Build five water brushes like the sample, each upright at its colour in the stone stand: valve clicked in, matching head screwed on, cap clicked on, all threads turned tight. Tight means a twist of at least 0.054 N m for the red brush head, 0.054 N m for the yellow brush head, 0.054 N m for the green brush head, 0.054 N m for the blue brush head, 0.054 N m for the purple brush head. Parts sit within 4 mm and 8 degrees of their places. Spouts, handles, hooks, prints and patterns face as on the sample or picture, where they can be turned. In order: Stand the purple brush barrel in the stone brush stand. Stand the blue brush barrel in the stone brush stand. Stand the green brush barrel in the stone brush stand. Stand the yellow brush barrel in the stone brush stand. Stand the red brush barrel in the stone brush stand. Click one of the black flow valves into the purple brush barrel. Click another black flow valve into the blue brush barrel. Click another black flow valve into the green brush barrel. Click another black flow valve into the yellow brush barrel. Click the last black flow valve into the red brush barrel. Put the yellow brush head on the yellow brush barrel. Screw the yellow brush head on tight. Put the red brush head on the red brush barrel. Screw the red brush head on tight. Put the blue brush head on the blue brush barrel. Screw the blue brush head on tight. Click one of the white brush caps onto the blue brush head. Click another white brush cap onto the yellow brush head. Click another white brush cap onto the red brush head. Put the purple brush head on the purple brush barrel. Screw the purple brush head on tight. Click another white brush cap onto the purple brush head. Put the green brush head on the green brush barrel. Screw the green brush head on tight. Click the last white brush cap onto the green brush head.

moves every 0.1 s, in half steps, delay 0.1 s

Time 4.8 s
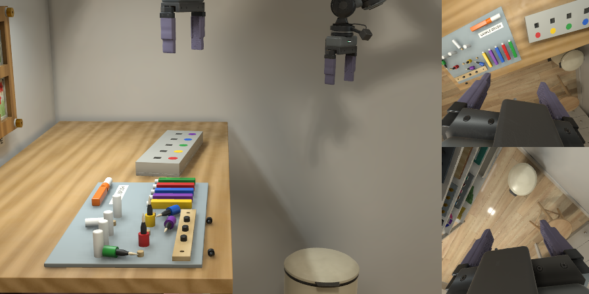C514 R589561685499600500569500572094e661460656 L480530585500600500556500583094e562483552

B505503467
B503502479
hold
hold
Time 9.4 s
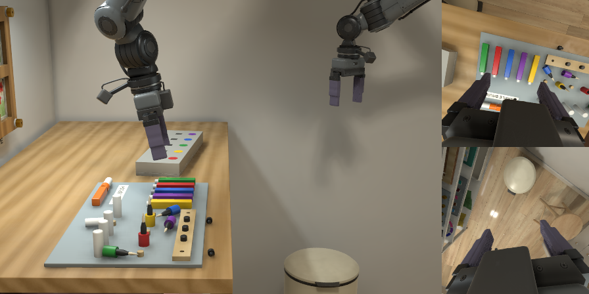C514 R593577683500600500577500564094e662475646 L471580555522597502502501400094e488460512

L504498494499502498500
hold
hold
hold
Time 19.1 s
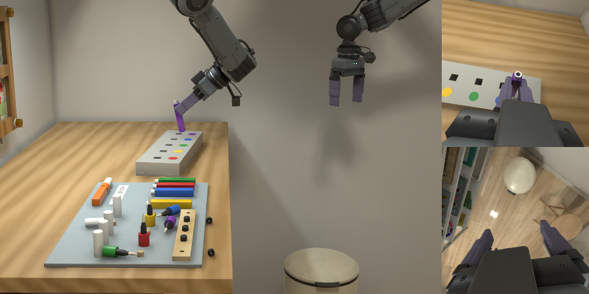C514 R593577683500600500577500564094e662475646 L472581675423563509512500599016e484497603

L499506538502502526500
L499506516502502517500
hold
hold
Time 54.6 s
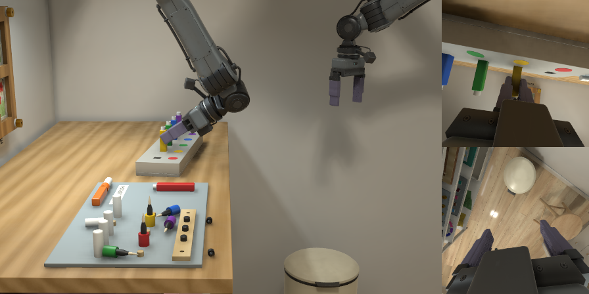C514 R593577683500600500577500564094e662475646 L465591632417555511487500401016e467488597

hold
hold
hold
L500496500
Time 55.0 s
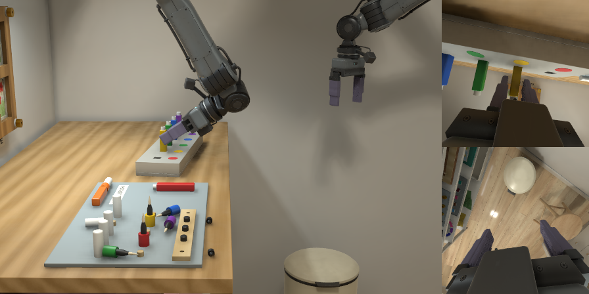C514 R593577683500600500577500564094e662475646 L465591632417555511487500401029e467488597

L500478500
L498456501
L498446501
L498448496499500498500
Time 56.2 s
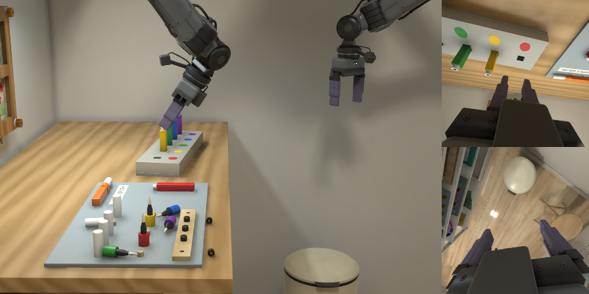C514 R593577683500600500577500564094e662475646 L467580615448585504491500400029e455474561

L505512430496498462500
L505514430496496462500
L506518427498496461500
L507518427498496461500
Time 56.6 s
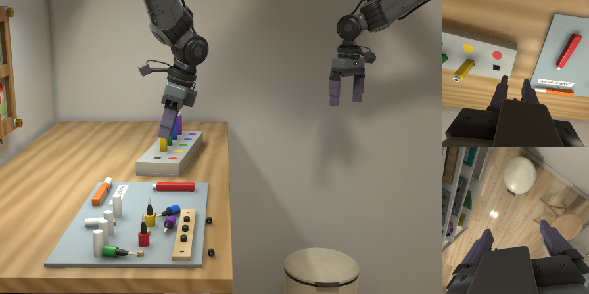C514 R593577683500600500577500564094e662475646 L468583599475597502493500400029e460467541

L508518428498496461500
L510520432498496461500
L509524435498496461500
L509526439499496462500
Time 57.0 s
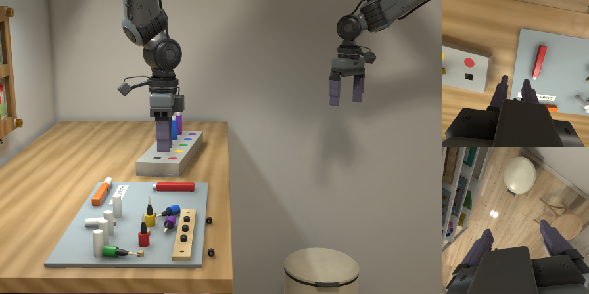C514 R593577683500600500577500564094e662475646 L470587584504600500496500400029e459460535

L508526446499496462500
L510528454499498462500
L507528470500498469500
L507524483501498475500
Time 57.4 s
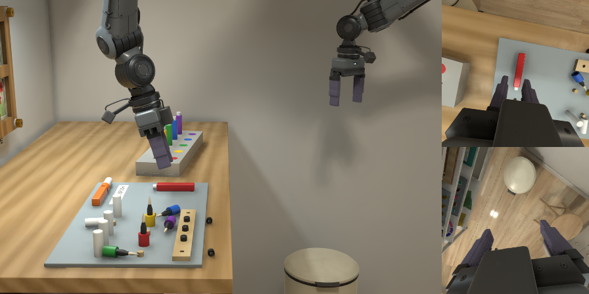C514 R593577683500600500577500564094e662475646 L472593572532595499498500400029e459461536

L504514494500498487500
L502504499500500496500
hold
L500500500500500500500
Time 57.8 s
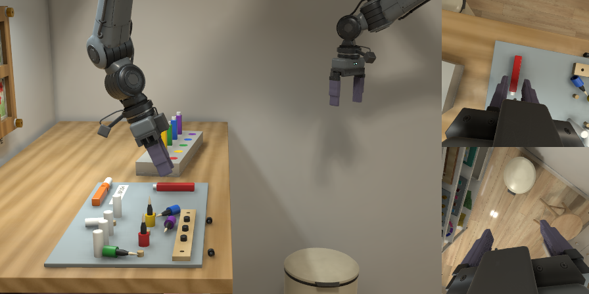C514 R593577683500600500577500564094e662475646 L473596571540592500499500400029e459465540

L498504501
L500522500
L500540500498498501500
L503538501
L500526500
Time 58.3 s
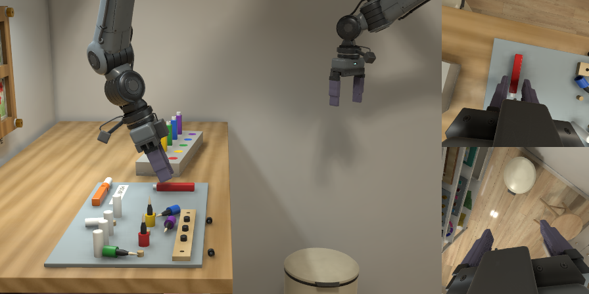C514 R593577683500600500577500564094e662475646 L472600571540592500500500400029e460469543

L497516499
L498510501
hold
L500502500
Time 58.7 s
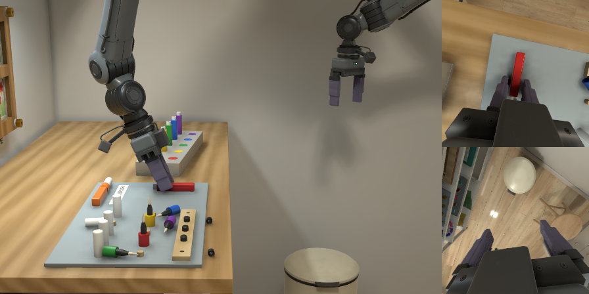C514 R593577683500600500577500564094e662475646 L472605571540592500500499400029e461472545

L500500500500500500482
hold
hold
hold
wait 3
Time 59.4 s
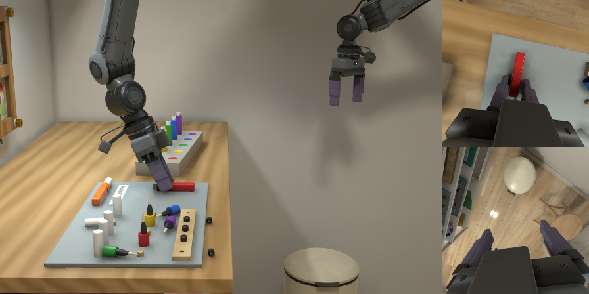C514 R593577683500600500577500564094e662475646 L472605571540592500500499400029e461473545

hold
hold
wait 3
L500486500
L500472500501498502500
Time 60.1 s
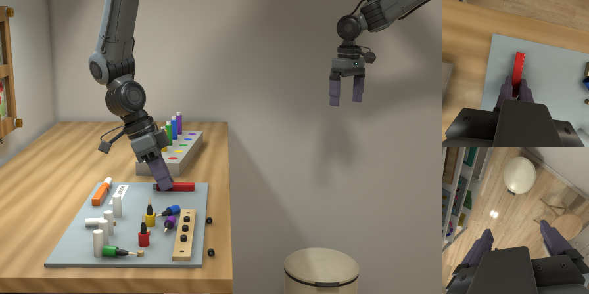C514 R593577683500600500577500564094e662475646 L472605571540592500500499400016e461473545

L496472502500486504500
L497482504499474507500
L498488505498468510500
L498488505499466512500
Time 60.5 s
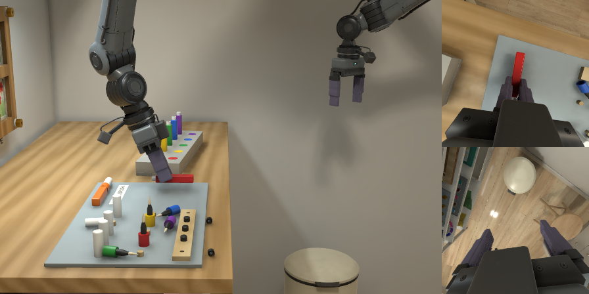C514 R593577683500600500577500564094e662475646 L472600571537593503510499401016e461467540

L495488507497464513500
L495488507497464513500
L494490510497466511500
L496490509495466512500
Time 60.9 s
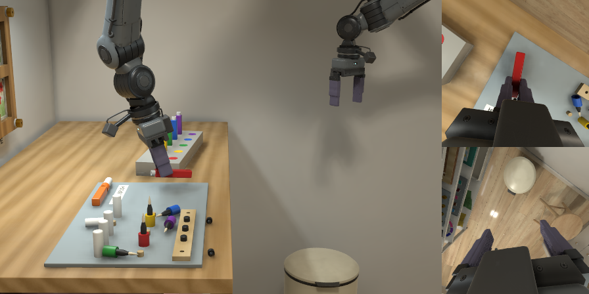C514 R593577683500600500577500564094e662475646 L471597573526596510537500407016e463463533

L497488511495464512500
L496488509494464510500
L493490508493464508500
L494492510493466508500
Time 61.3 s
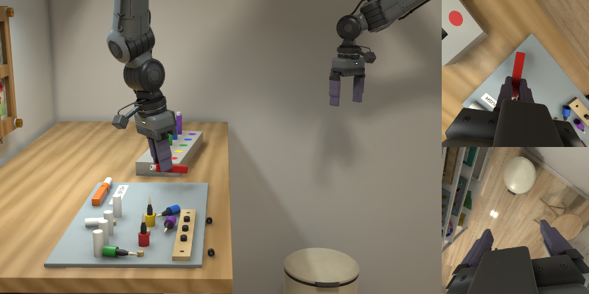C514 R593577683500600500577500564094e662475646 L470595575515598511560500420016e464460530

L495492507491466509500e497496499
L496490509491464509500
L494490510490464507500
L496490506489466505500
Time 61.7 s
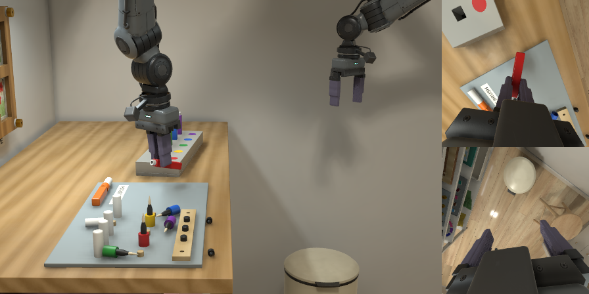C514 R593577683500600500577500564094e662475646 L469593577507599509578500437016e464460529

L496490509489466505500
L496492509488464506500
L498492510488464504500
L498492510488466504500
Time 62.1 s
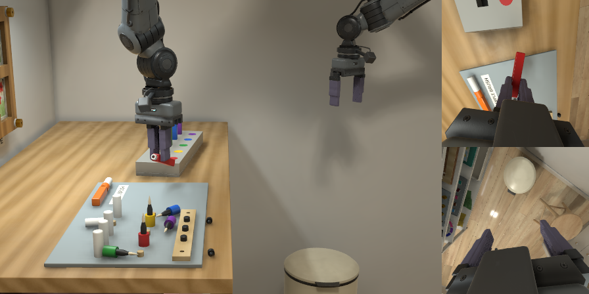C514 R593577683500600500577500564094e662475646 L468590579500600500593500464016e464461530

L495492507488466504500
L496492509487464502500
L498492510487464500500
L498492510487464500500
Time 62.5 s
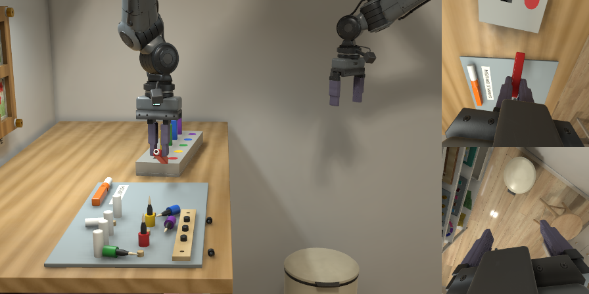C514 R593577683500600500577500564094e662475646 L467589581499600491599500490016e464465533

L498492510488464499500
L500492509488466499500
L500492509487466497500
L501492511487464497500
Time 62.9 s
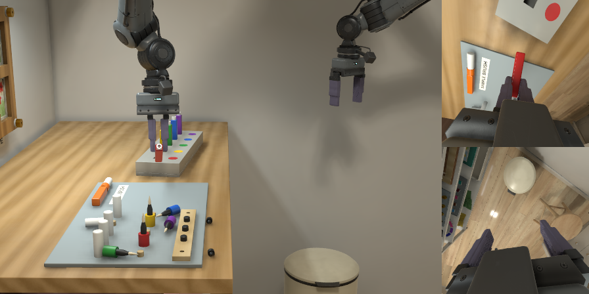C514 R593577683500600500577500564094e662475646 L467587583503598482599500517016e464469537

L499492512487464497500
L499492512488464495500
L501494511488464495500
L501494511490464494500e492512529
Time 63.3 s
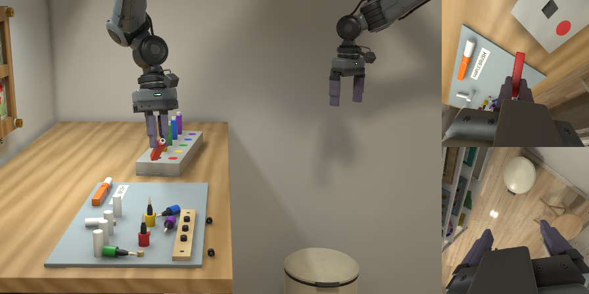C514 R593577683500600500577500564094e662475646 L467585585512596475590500543016e463474543

L502494513489464492500
L501492511490468494500
L502496508495480496500e494500514
hold
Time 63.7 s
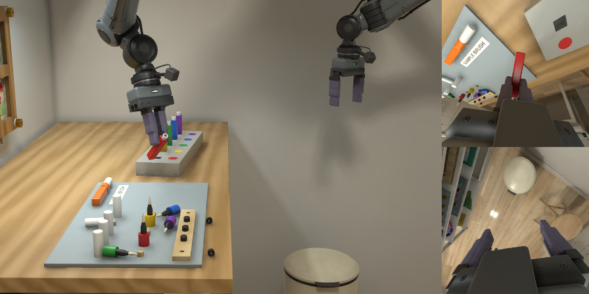C514 R593577683500600500577500564094e662475646 L467583588523593472576500565016e462476549

hold
hold
hold
hold
L500496504495484496500e488496513
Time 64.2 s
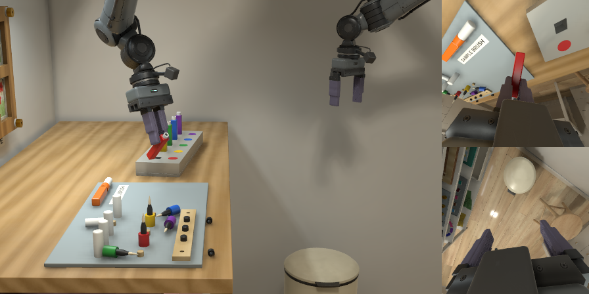C514 R593577683500600500577500564094e662475646 L467583588525593473574500568016e462476549

L501494511492470493500e479490524
L499492516493466490500e478488527
L503494514493464490500e481488523
L503494514493464490500e481488521
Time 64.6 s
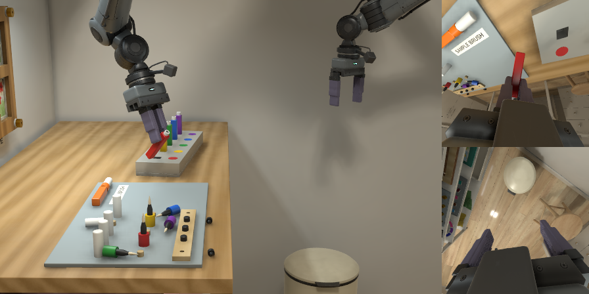C514 R593577683500600500577500564094e662475646 L467582590534590474560500580016e458474553

L501494515495464489500e486492516
L499494516496464488500e492496511
L501494515496464488500e492494511
L502496517496464488500e489488510
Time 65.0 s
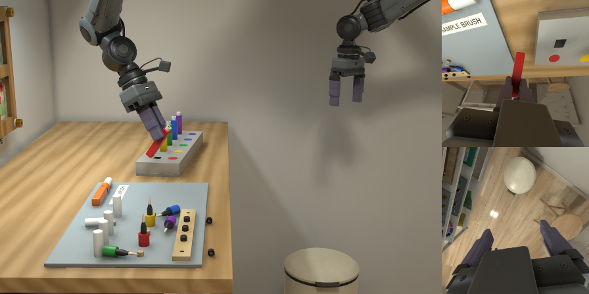C514 R593577683500600500577500564094e662475646 L468581593548586482536500593016e455472557

L500496518496466488500e492492506
L500496518498466487500
L502496517501464488500
L502496517501464488500
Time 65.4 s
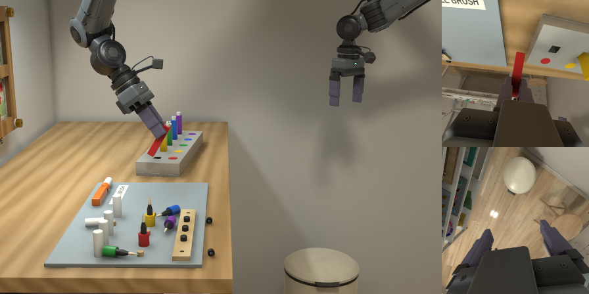C514 R593577683500600500577500564094e662475646 L468580597559581494510500599016e454471559

L499496516501464488500
L498496519501464488500
L497496517503464487500
L497498517503464487500
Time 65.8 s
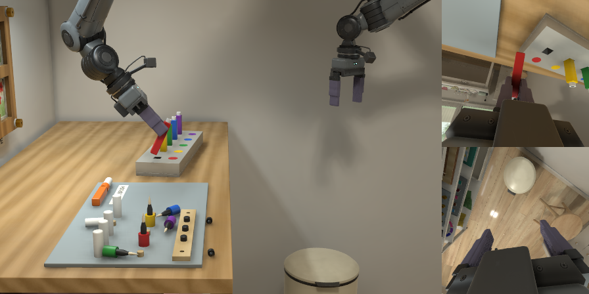C514 R593577683500600500577500564094e662475646 L468579601565575511482500598016e456473556

L497498517503464489500
L498498519506466490500
L497498517506466490500
L496498518506464490500
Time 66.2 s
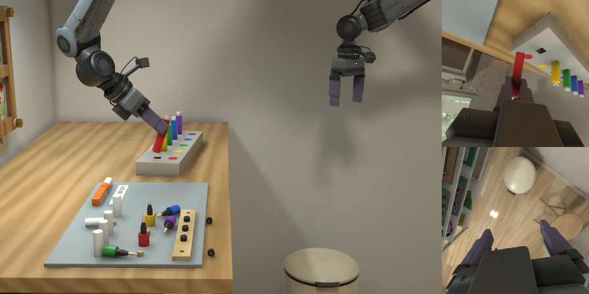C514 R593577683500600500577500564094e662475646 L467579605566569531457500590016e459474552

L495500516508464489500
L495502516508464489500
L495502516509464491500
L495500516510464493500e542518467
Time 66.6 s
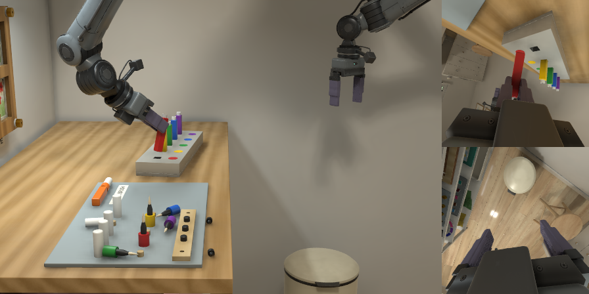C514 R593577683500600500577500564094e662475646 L466579609560561552434501575016e464476546

L494502514510464493500e552526469
L495504516510464493500e556532474
L494504514510464493500e561534478
L493506513511464495500e566534484
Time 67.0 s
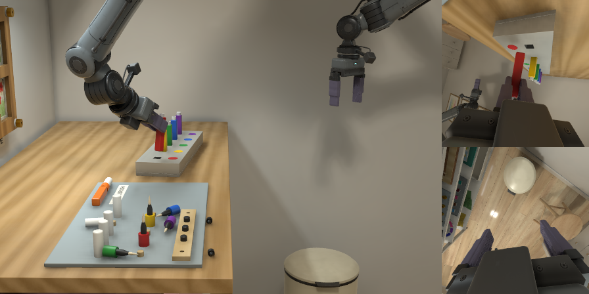C514 R593577683500600500577500564094e662475646 L465579612546554571416500554016e474481540

L492508511512464496500e569536489
L492508511512464496500e572536495
L490510507512466496500e569536503
L493510504510470497500e558530508
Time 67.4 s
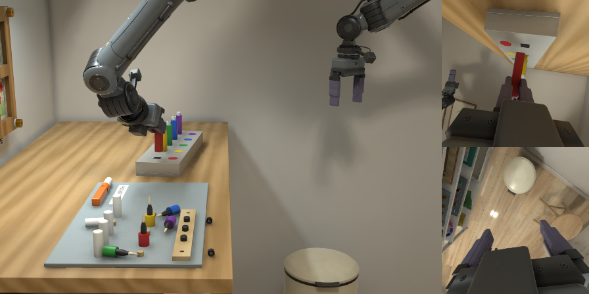C514 R593577683500600500577500564094e662475646 L463580615527546585405500530016e489489537

L495508503506478499500e547524509
L496504502504488500500e526514507
L498502501
hold
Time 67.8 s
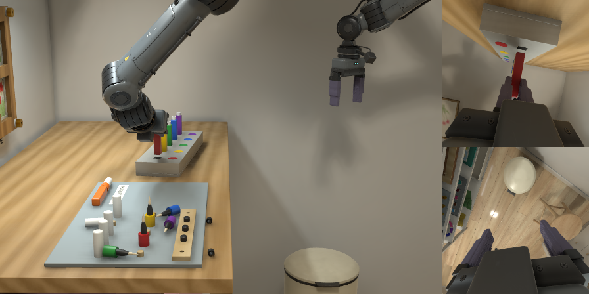C514 R593577683500600500577500564094e662475646 L462582615512540591401501513016e499494539

hold
L499506503
L500510504501500502500
L500514504e496510522
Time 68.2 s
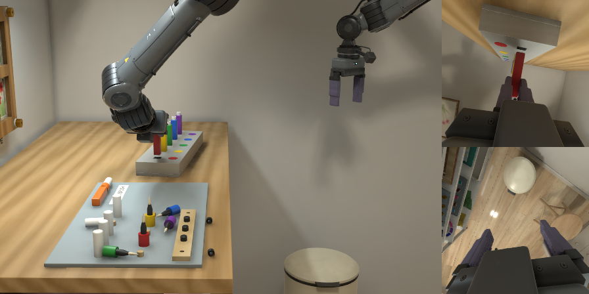C514 R593577683500600500577500564094e662475646 L462583615512540591401501513016e498495539

L501520502e491510527
L501526502e482508530
L501532502
L501528502
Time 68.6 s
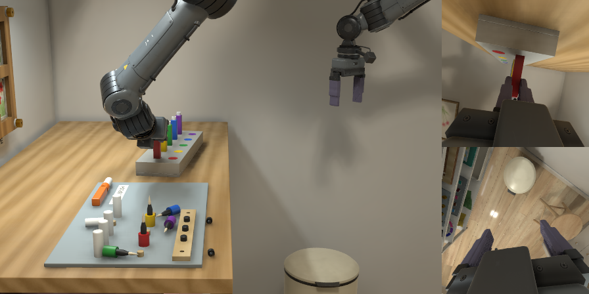C514 R593577683500600500577500564094e662475646 L462587616512540591401500513016e496497545

L498520501
L500510500
hold
hold
